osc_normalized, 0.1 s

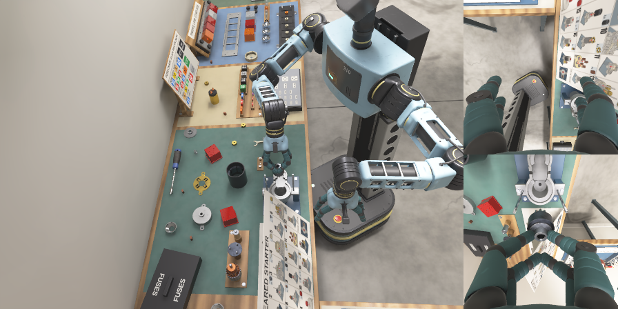R 473 149 1043, 20 36 -91, -87 49 1, 15, tips 19 -15 130, 19 16 131, -19 5 127, -19 -5 127. L 402 407 1076, 0 -1 -100, 86 -52 0, 112, tips 19 66 131, 19 -66 131, -19 -66 131, -19 66 131. Base. Camera 774 800 2124, -14 -59 -80, -89 43 -16

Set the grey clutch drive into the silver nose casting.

[-0.003, -0.006, -0.087, 0.000, 0.000, 0.000, 1.00, 0.000, 0.000, 0.000, 0.000, 0.000, 0.000, 0.000, 0.000, 0.000, 0.000, 0.000, 0.000, 0.000, 0.000, 0.000, 0.000, 0.000, 0.000, -1.00, 0.000, 0.000, 0.000, 0.000, 0.000, 0.000, 0.000, 0.000, 0.000, 0.000, 0.000, 0.000, 0.000, 0.000, 0.000]
